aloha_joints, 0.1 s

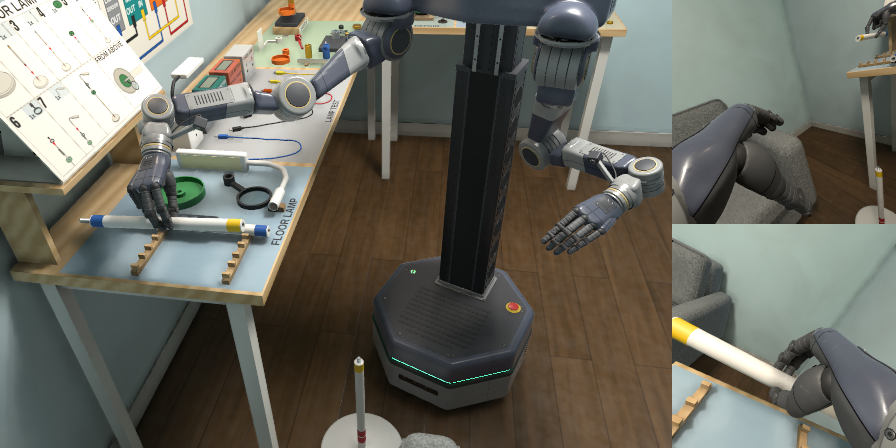R joints 22 79 35 17 22 -73 -58, 741 -349 953, 21 37 -91, 87 34 34, 19, tips 15 29 124, 24 63 126, 6 63 126, -10 42 56, -22 42 51. L joints 5 -23 61 111 92 -92 -56, 286 307 838, 40 -50 -77, -86 9 -50, 96, tips 15 12 123, 21 -106 124, 4 -106 125, -13 -107 122, -28 -104 102. Torso joints 521. Base. Camera 1308 442 1604, -66 -45 -60, -53 84 -5
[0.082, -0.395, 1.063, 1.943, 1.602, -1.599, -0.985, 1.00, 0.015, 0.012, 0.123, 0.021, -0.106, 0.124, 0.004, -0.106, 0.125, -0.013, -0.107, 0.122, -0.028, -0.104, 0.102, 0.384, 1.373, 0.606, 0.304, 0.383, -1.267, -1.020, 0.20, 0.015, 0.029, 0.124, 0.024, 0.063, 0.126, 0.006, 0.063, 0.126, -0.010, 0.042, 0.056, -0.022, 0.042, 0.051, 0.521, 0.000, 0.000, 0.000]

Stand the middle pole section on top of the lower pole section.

[0.081, -0.394, 1.065, 1.943, 1.602, -1.600, -0.984, 1.00, 0.015, 0.012, 0.123, 0.021, -0.106, 0.124, 0.004, -0.106, 0.125, -0.013, -0.107, 0.122, -0.028, -0.104, 0.102, 0.336, 1.318, 0.596, 0.449, 0.379, -1.321, -1.018, 0.04, 0.018, 0.056, 0.114, 0.021, 0.049, 0.121, 0.005, 0.050, 0.119, -0.011, 0.042, 0.056, -0.022, 0.042, 0.051, 0.522, 0.000, 0.000, 0.000]
